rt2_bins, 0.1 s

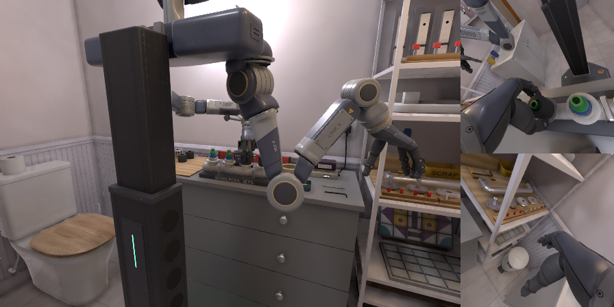R 209 -566 188, 0 1 -100, 50 -87 -1, 96, tips 15 -12 123, 21 106 124, 4 106 125, -13 107 122, -28 104 102. L 436 -38 120, 0 0 -100, 86 52 0, 52, tips 16 -13 124, 25 -80 126, 6 -80 126, -10 -43 56, -22 -42 51. Base. Camera -524 -485 388, 85 47 -24, 48 -88 -1

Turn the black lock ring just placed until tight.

0 128 128 128 128 128 128 0 128 128 128 128 128 128 128 128 128 128 128 128 128 128 128 128 128 128 128 128 157 97 127 129 128 128 128 128 128 127 127 128 127 128 128 128 128 128 128 128
